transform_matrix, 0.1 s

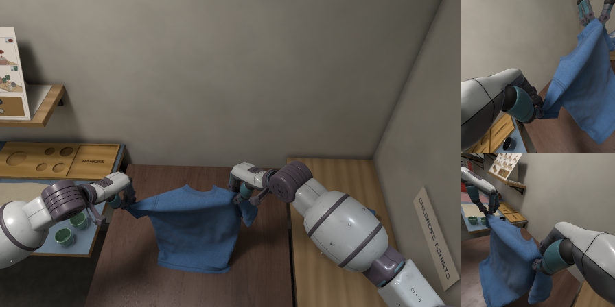R 663 -308 320, 2 30 -95, 90 41 15, 0, tips 22 48 154, 31 65 156, 5 58 153. L 701 27 289, 15 -10 -98, -83 54 -17, 0, tips 20 -47 153, 31 -63 155, 6 -61 154. Base. Camera 55 -254 1218, 66 -5 -75, -10 -100 -2
right matrix: -0.432 0.902 0.020 0.663 0.864 0.407 0.297 -0.308 0.259 0.145 -0.955 0.320; gripper: 0.000; thumb: 0.022 0.048 0.154; index: 0.031 0.065 0.156; middle: 0.005 0.058 0.153
left matrix: -0.545 -0.826 0.146 0.701 -0.838 0.536 -0.096 0.027 0.001 -0.175 -0.985 0.289; gripper: 0.000; thumb: 0.020 -0.047 0.153; index: 0.031 -0.063 0.155; middle: 0.006 -0.061 0.154
base: 0.000 0.000 0.000

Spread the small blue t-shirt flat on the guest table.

right matrix: -0.401 0.916 -0.002 0.694 0.879 0.386 0.280 -0.312 0.257 0.111 -0.960 0.296; thumb: 0.025 0.084 0.138; index: 0.028 0.039 0.144; middle: 0.007 0.050 0.148
left matrix: -0.530 -0.841 0.111 0.729 -0.848 0.526 -0.065 0.023 -0.004 -0.129 -0.992 0.267; thumb: 0.025 -0.082 0.139; index: 0.028 -0.039 0.144; middle: 0.007 -0.052 0.149
